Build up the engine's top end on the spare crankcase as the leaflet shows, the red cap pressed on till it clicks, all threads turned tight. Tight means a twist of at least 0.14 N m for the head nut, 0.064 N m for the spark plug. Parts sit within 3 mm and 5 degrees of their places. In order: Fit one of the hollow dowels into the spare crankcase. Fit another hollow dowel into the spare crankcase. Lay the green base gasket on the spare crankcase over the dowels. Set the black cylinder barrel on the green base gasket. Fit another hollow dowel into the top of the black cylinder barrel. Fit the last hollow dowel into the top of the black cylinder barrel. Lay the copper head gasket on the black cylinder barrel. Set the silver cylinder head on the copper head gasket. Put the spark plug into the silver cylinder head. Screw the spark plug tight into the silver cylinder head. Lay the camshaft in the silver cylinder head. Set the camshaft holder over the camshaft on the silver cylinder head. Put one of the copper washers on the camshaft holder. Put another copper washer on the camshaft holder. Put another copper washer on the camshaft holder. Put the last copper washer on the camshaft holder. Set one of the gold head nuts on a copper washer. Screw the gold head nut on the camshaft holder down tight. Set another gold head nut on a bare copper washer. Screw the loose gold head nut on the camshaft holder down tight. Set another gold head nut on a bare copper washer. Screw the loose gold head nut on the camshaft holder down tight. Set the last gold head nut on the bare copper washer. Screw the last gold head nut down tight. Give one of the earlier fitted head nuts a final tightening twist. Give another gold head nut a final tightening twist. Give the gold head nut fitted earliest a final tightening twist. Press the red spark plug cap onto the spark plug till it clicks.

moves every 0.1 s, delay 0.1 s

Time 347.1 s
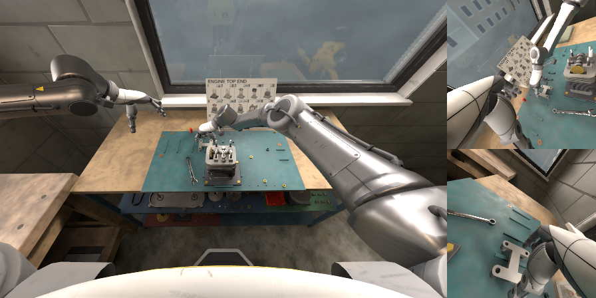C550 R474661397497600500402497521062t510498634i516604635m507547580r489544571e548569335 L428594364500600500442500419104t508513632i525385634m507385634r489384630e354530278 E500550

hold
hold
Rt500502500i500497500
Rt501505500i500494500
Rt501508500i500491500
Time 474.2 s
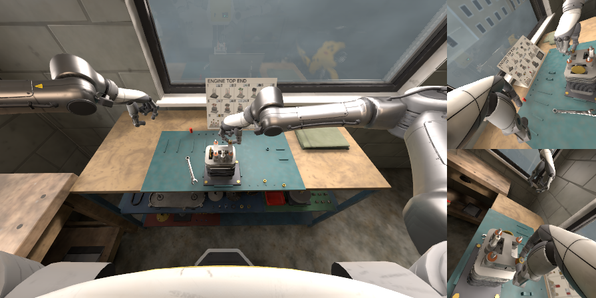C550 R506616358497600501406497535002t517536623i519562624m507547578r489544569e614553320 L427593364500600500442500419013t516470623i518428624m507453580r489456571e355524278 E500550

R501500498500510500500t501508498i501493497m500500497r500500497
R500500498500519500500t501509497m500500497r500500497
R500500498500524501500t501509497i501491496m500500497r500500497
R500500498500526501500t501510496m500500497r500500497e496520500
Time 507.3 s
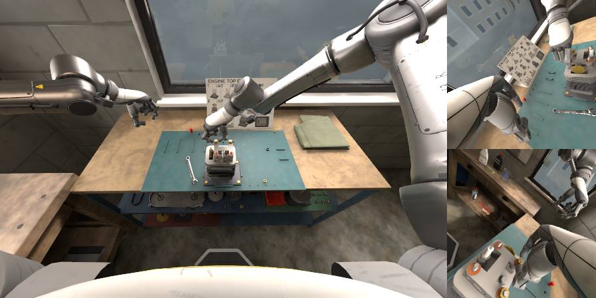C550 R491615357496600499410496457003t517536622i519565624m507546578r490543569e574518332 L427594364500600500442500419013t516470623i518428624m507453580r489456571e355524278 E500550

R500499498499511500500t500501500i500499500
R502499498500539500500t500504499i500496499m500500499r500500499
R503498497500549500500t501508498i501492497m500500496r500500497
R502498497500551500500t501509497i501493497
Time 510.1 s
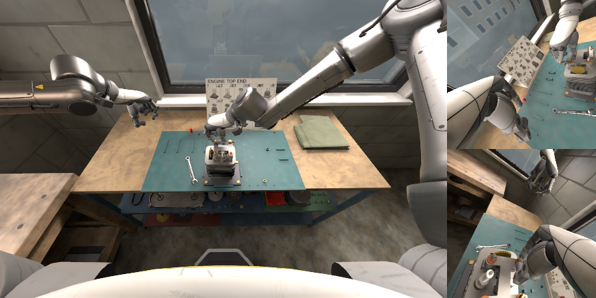C550 R491616357497600501417497556001t518537622i519562623m507547574r490544566e579509328 L427594364500600500442500419013t516470623i518428624m507453580r489456571e355524278 E500550

R501499498501550500500t500507498m500500497r500500497
R501499498502529499500t500504499i500497499m500500499r500500499
R500499499502491499500t500500499i500500501m500500502r500500502e502501500
R500499499501463499500t500499500i500501500
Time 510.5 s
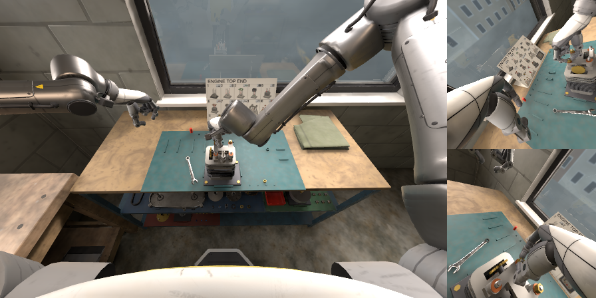C550 R492616357498600503455497589001t518537622i519562624m507547571r490544564e573507328 L428594364500600500442500419013t516470623i518428624m507453580r489456571e356524278 E500550

R503499500500453500500
R502499500500451501500t500499500i500501499
R501499500500451501500
R500499500500452500500t499496500i499503500
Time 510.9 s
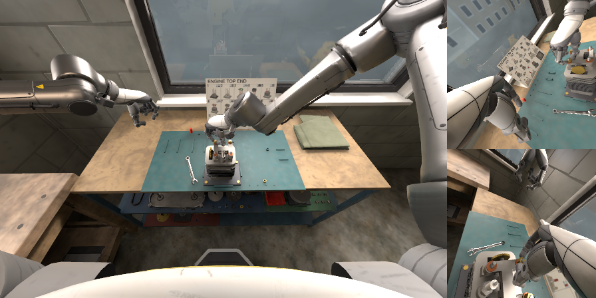C550 R491616357497600502409497542004t517535622i519564624m507547574r490544566e581512328 L427594364500600500442500419013t516470623i518428624m507453580r489456571e355524278 E500550

R500499499499452500500i499503500e492517508
R501499499499462500500t500498500i500504500m500500501r500500501
R503499500499481500500i500502500m500500502r500500503
R502499499m500500505r500500504
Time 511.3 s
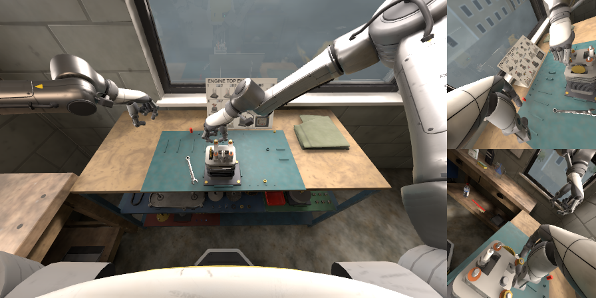C550 R491615357497600500401497484009t517532622i518568624m507547574r490544567e579516330 L427594364500600500442500419013t516470623i518428624m507453580r489456571e356524278 E500550

hold
Rr500500502
Rm500501502
R500499499500498500500t500501500i500498500r500500501
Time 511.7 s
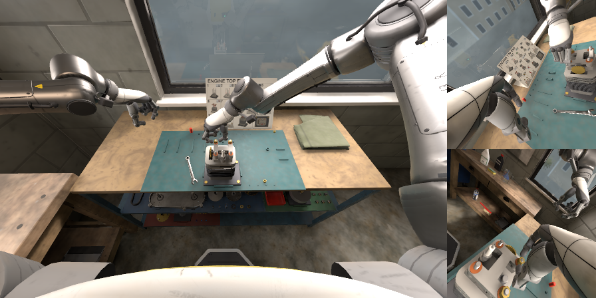C550 R491615357497600500402497482009t517532622i518569624m507546579r490544570e579516330 L427593364500600500442500419013t516470623i518428624m507453580r489456571e355524278 E500550

R500499499500487501500t500504500i500495500
R501499499500476501500
R501499499500471500500t501504500i501495500
R500499499500476499500t500501500i500499499
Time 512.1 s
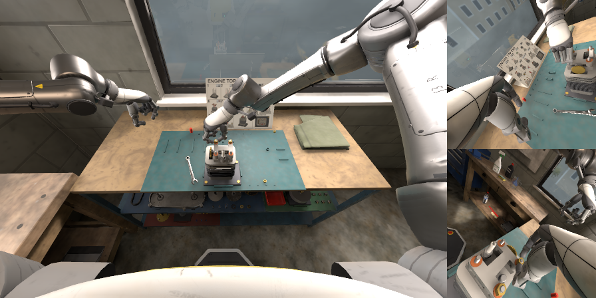C550 R491615357496600499408496460004t517535622i518565624m507547580r490544571e574519332 L427593364500600500442500419013t516470623i518428624m507453580r489456571e355524278 E500550

R500500499499503499500t500503499i501496498m500500499r500500499
R501499499499532500500t500505498i501494497m500500496r500500497
R503498498500547500500t500507498i501493497
R503498497501551500500t501507498m500500497r500500497
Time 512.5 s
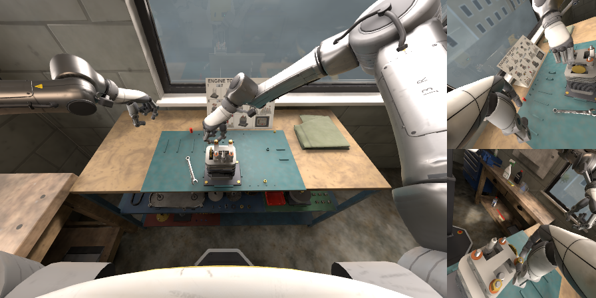C550 R491615357497600498403497475003t517536622i519562623m507547577r490544569e579516330 L428594364500600500442500419013t516470623i518428624m507453580r489456571e356524278 E500550

R502498497501552501500t501508498m500500497r500500497
R501499498501551501500t500507498i501494498m500500497r500500497
R501499498501551500500t500507498m500500497r500500497
R501498498501551500500t500507498m500500497r500500497
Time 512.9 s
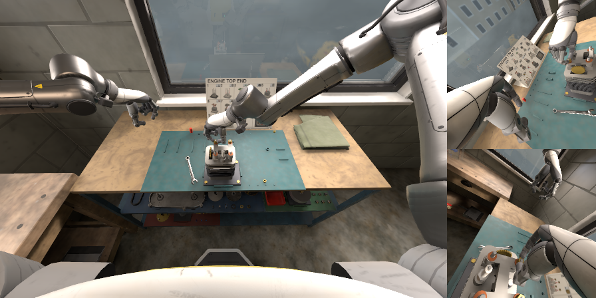C550 R491615358496600501412496548001t517537622i519562623m507547574r490544566e580510328 L427593364500600500442500419013t516470623i518428624m507453580r489456571e355524278 E500550

R501499497501551499500t501507498m500500497r500501497
R501499497501544499500t500506498i500496498r500500498e461490503
R500499498501510499500t500502499i500499499m500500501r500500501
R500499498501473499500t500499500i501500500m500500502
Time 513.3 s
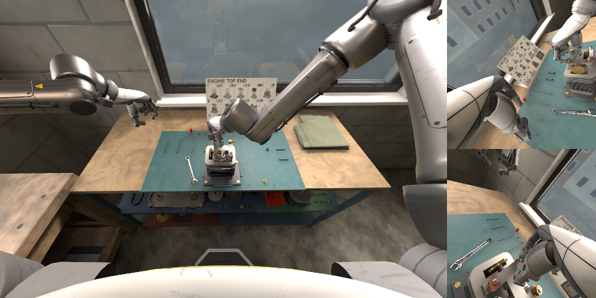C550 R491616357498600502458497590001t517537622i519562623m507547570r490544562e571507328 L427594364500600500442500419013t516470623i518428624m507453580r489456571e355524278 E500550

R502499500501454500500i500501500r500500502e532511498
R503499500501449501500t500499500
R503499500500449500500t500499500i499501500
R501499501500449500500t500497500i500503500
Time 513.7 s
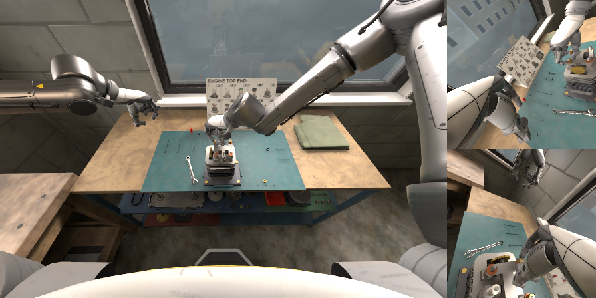C550 R491615357497600502411496546004t517535622i519563623m507547572r490544565e581511328 L427593364500600500442500419013t516470623i518428624m507453580r489456571e355524278 E500550

R500499500499450500500i500504500
R501499499499450501500t500502500i500499500m500500508r500499507
R501499499499449501500t501504500
R501499499499456500500
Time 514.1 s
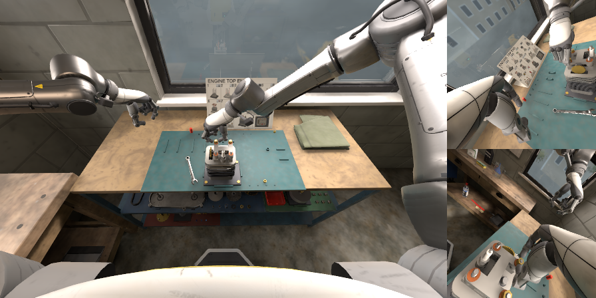C550 R491615357496600500403496474006t517534622i519565623m507547576r490543568e576518331 L427594364500600500442500419013t516470623i518428624m507453580r489456571e355524278 E500550

R501499499499491499500t500501500i499500500
R501499498499528499500t500502499i501497498m500500499r500500499
R503498497500546500500t500505498i501494497m500500497r500500497
R503498497500551501500t500507498i501493497m500500496
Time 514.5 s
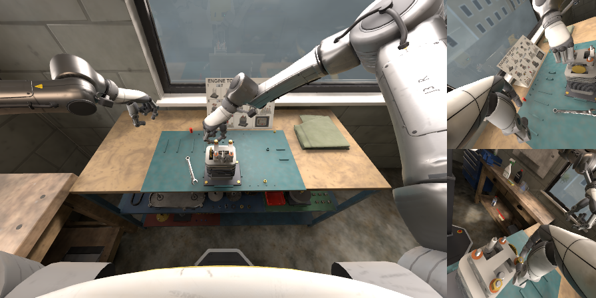C550 R491615357497600499403497476004t517535622i519563623m507547579r490543571e579516330 L428594364500600500442500419013t516470623i518428624m507453580r489456571e356524277 E500550

R502498498500551501500t501507498r500500497
R501499498501551500500i501494498m500500497r500500497
R500499498501551500500t500506498i501493497m500500497r500500497
R500498498501551500500t500506498m500500497r500500497e477488501
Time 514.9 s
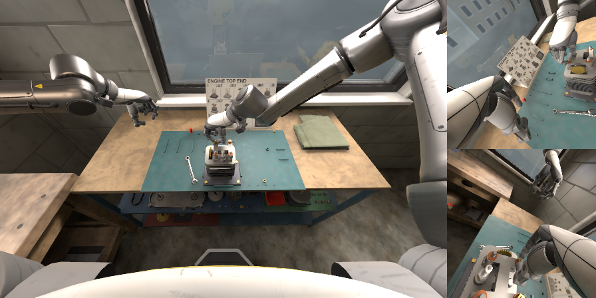C550 R491615357497600501412497548001t518537622i519562623m507547575r490543567e580510328 L427593364500600500442500419013t516470623i518428624m507453580r489456571e355524278 E500550

R501498498501551500500t500507498i501494498m500500497r500500497e464487502
R501499497501544499500t500505498i501496498
R500499498501510499500t500502499i500499499m500500501r500500501
R500499498501473499500t500499500i500500499e519505499
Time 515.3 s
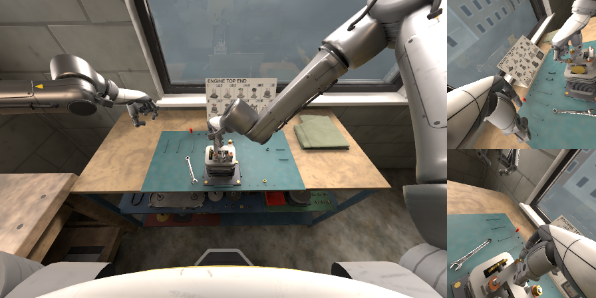C550 R491615357498600502457497590001t517537622i519562623m507547572r490543564e571506328 L427594364500600500442500419013t516470623i518428624m507453580r489456571e356524278 E500550

R503499500501454500500i500501500
R503499500501449500500t500499500
R502499500500449501500t500499500i500501500
R501499500499450501500t500497500i500502500
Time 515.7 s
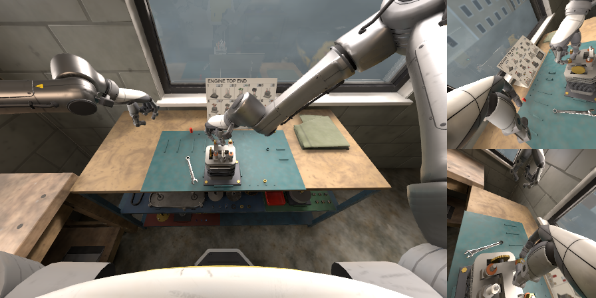C550 R491615357498600502411497546004t517535622i519564623m507547574r490543565e581511328 L428593364500600500442500419013t516470623i518428624m507453580r489456571e355524278 E500550

R500499500499449500500i499503500
R500499499499449500500t500501501i500500501m499500506r500500506e485520511
R501499499499450500500t501504501i500498501
R502499499499456500500
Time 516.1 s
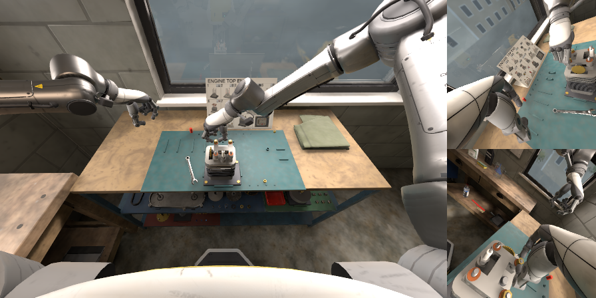C550 R491615357497600500403497474006t517534622i519565624m507547577r490543568e576518331 L427594364500600500442500419013t516470623i518428624m507453580r489456571e355524278 E500550

R501499499499490500500t500501499i500499499m500500502
R500499499499528500500t500503499i500496498m501500500r500500499
R502498497500547500500t500506498i501493497m500500497r500500497
R503498497500551501500t500508498i501492497
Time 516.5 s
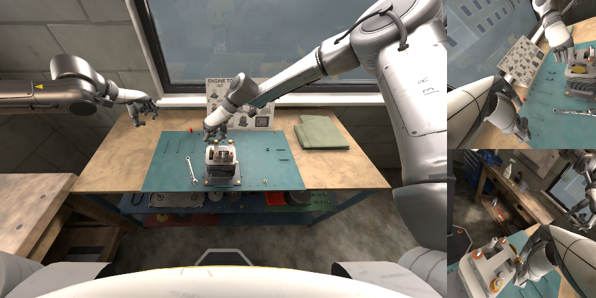C550 R491616357497600499403497476003t517536622i519563623m507547579r490543571e579516330 L428594364500600500442500419013t516470623i518428624m507453580r489456571e356524278 E500550

R501498497500551501500t500507497m500500496r500500497
R500499498501551500500t500507498i501492497m500500497r500500497
R500499498501551500500t500507498m500500497r500500497
R501498498501551500500t500508498m500500497r500500497
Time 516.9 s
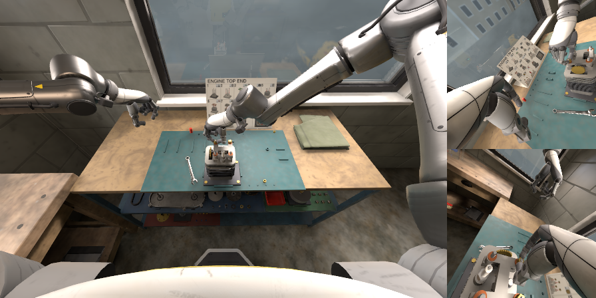C550 R491616357497600501412497548001t517537622i519561623m507547575r490543567e579509328 L427594364500600500442500419013t516470623i518428624m507453580r489456571e355524278 E500550

R501498498501551500500t501508497i501494497m500500497r500500497
R501499497501544499500t501506498i501496498e460489502
R500499497501511499500t500502499i500498499m500500501r500500501
R500499498501475499500t500499500i500500499m500500502
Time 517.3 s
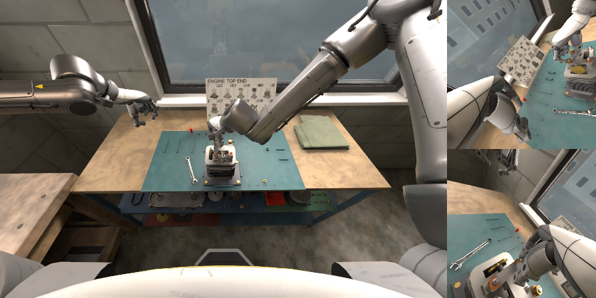C550 R491615357498600502458497591001t517537622i519562624m507547572r490543563e570506328 L427594364500600500442500419013t516470623i518428624m507453580r489456571e355524278 E500550

R502499500501456500500i500500499e531511499
R503499500501452500500t500499500i500501500
R502499500500452500500t500499500
R500499500499452501500t500497500i500502500
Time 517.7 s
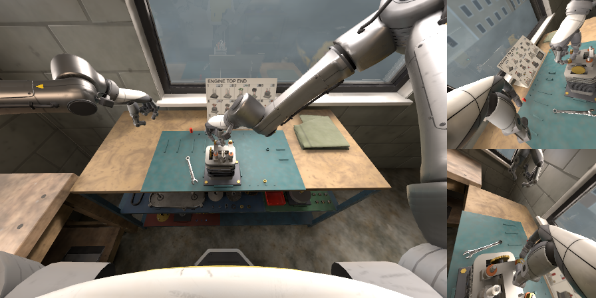C550 R491616357498600503413497549004t517535622i519564624m507547574r490543565e580510328 L428594364500600500442500419013t516470623i518428624m507453580r489456571e355524278 E500550

R500499500499452501500t499496500i499503500
R501499499499455501500
R502499499499472500500t500499500i500503500m500500502r500500503
R501499499499489500500t500501500i500502500r500500504
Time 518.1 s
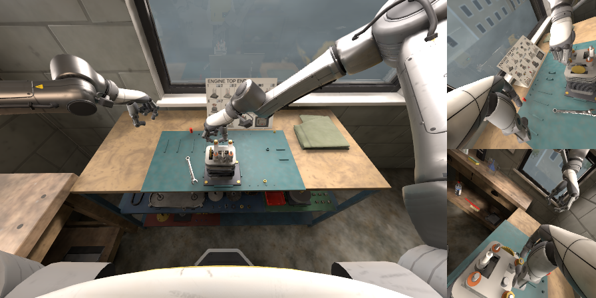C550 R491615357496600500401496486009t516531622i518567624m507547574r490543565e579516330 L427594364500600500442500419013t516470623i518428624m507453580r489456571e355524278 E500550

Rm500500502r500500505
Rm500500505
hold
Rm500500502
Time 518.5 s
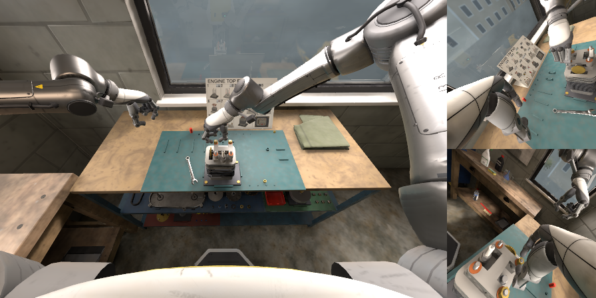C550 R491615357497600499402496482009t517532622i518568624m507547578r490543571e579516330 L427594364500600500442500419013t516470623i518428624m507453580r489456571e355524278 E500550

R501499499500494500500t500504500i500496500m500500501
R501499499500482500500t501505500i500495500
R500499499500473500500t501505500
R500500499500470500500t500502499i500498499
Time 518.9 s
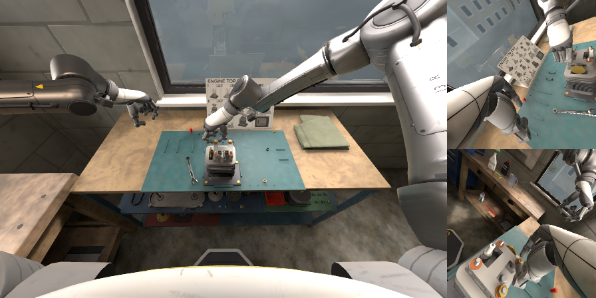C550 R491615357497600499406496465004t517536623i518565624m507547579r490543571e575519332 L427594364500600500442500419013t516470623i518428624m507453580r489456571e355524278 E500550

R501499499500488500500t501504498i501496498m500500499r500500499
R501499499500519500500t500507497i501493496m500500496r500500497
R502499498500542500500t500506498i501494497
R503498497500549500500t500506499i500497499m500500496r500500497
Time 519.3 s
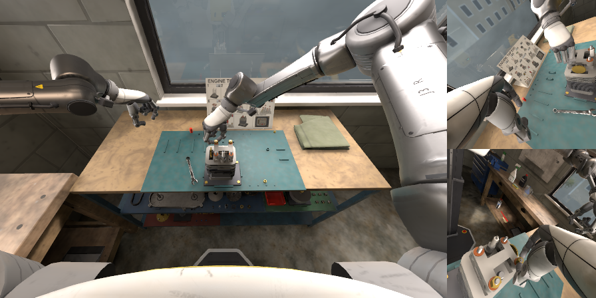C550 R491616357497600499406497467002t517536622i519563622m507547577r490543569e578517330 L428594364500600500442500419013t516470623i518428624m507453580r489456571e356524278 E500550

R502498497500551500500m500500497r500500497
R501498498501551500500t501506498i501496498m500500497r500500497
R500499498501551500500t500506498i501495498m500500497r500500497
R500499498501551500500t500508498i501494498m500500497r500501497
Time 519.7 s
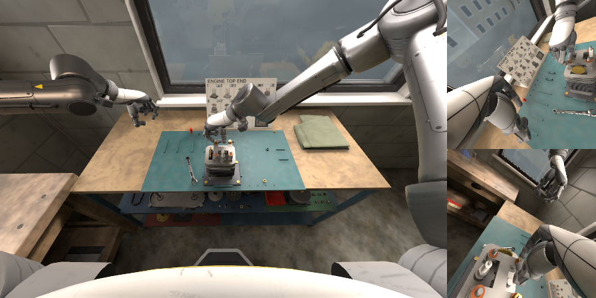C550 R491616358497600501408497540001t518538622i519563623m507547573r490543565e580510328 L427593364500600500442500419013t516470623i518428624m507453580r489456571e355524278 E500550

R501499498501551500500t501508497m500500497r500501497e470487501
R500498498501550500500t501508497m500500497
R500499498502528499500t500504499i500497499m500500499
R500499498502489499500t500499500i500500499m500500502r500499502e504501500
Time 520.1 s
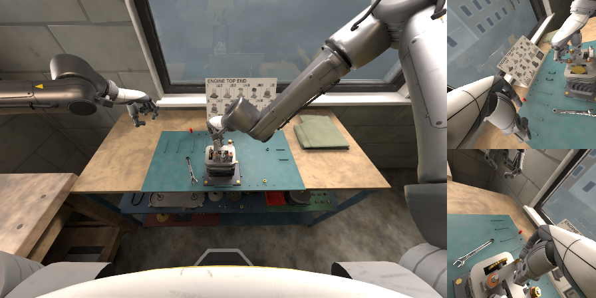C550 R491615357497600502456497590001t518537622i519562623m507547569r490544562e570506328 L427594364500600500442500419013t516470623i518428624m507453580r489456571e355524278 E500550

R500499499501461499500i500500499
R503499500500451500500t500499500i500501500
R503499500500449500500i500501500
R502499501500449501500t500499500i500502500
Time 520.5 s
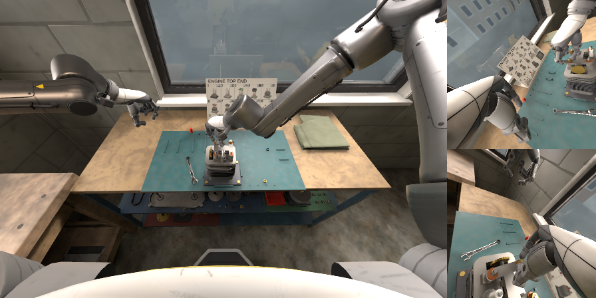C550 R491615357497600502416497555004t517535622i519563623m507547572r490543564e580510328 L428594364500600500442500419013t516470623i518428624m507453580r489456571e355524279 E500550

R501499500499449501500t500497500i500503500
R500499500499449500500
R500499499499449500500t501504500i500498501m499500508r500500507
R501499499499449500500t501503499i500499500
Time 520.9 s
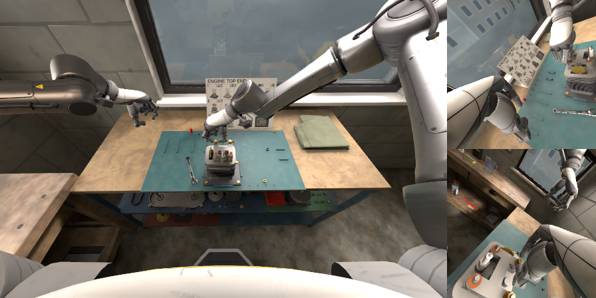C550 R491615357497600500403497474007t517533622i519566623m507547573r490543565e577517331 L427594364500600500442500419013t516470623i518428624m507453580r489456571e355524278 E500550

R502499499499472500500t500506499i500496499m500500505r500501504
R501499499499511500500t501507498i501494497m500500497r500500497
R502499498500539500500t500505499i500495498r500500497
R503498497500549500500t500505499r500500497
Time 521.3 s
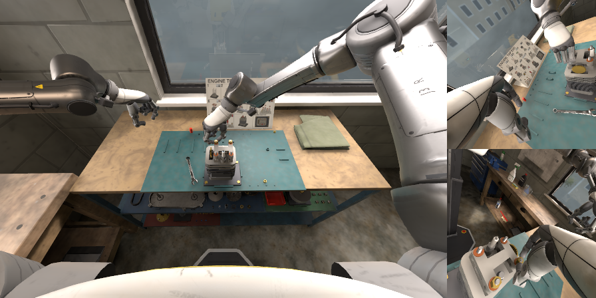C550 R491616357497600499405497468002t517537622i519563622m507546576r490544568e578517330 L428594364500600500442500419013t516470623i518428624m507453580r489456571e356524277 E500550

R502498497500551501500t500506498m500500497r500500497
R501499498501551501500t500506498i501495498m500500497
R500499499501551500500t500506498m500500497r500500497
R500499498501551500500t500507498i501494498m500500497r500501497e479484499
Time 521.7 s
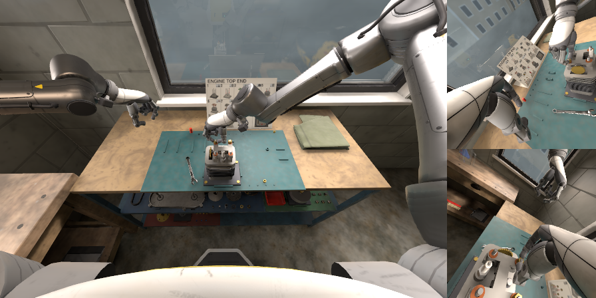C550 R491616358496600501408496540001t518538622i519563623m507546573r490543565e581510328 L427593364500600500442500419013t516470623i518428624m507453580r489456571e355524278 E500550

R500499498501551500500t501508498m500500497
R500498498501550499500t501508498m500501497r499501498
R501499498t500504499i500498499m500501500r500500499
R500499498502489499500t500500499i500500499m500500502r500499501e504501500
